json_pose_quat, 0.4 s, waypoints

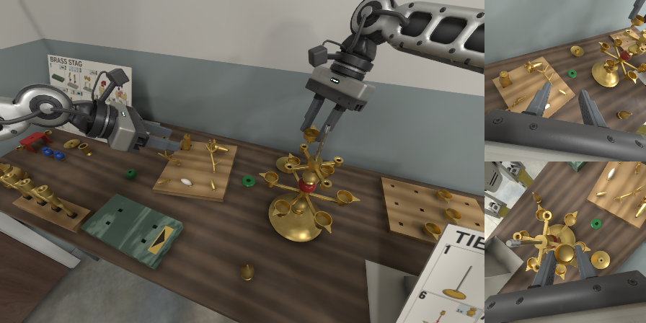R 494 -95 266, -25 28 -93, 75 67 0, 33. L 458 230 238, 49 -59 -65, -77 -64 0, 50. Base. Head 8 45. Camera 121 11 529, 70 10 -71, 14 -99 0
{"right": {"position": [0.494, -0.095, 0.266], "rotation": [0.173, -0.402, -0.896, -0.079], "gripper": 0.033}, "left": {"position": [0.458, 0.230, 0.238], "rotation": [0.179, 0.822, -0.383, 0.381], "gripper": 0.050}, "base": [0.000, 0.000, 0.000], "head": [0.139, 0.787]}

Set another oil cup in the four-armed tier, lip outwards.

{"right": {"position": [0.494, -0.089, 0.248], "rotation": [0.173, -0.399, -0.897, -0.079], "gripper": 0.024}}
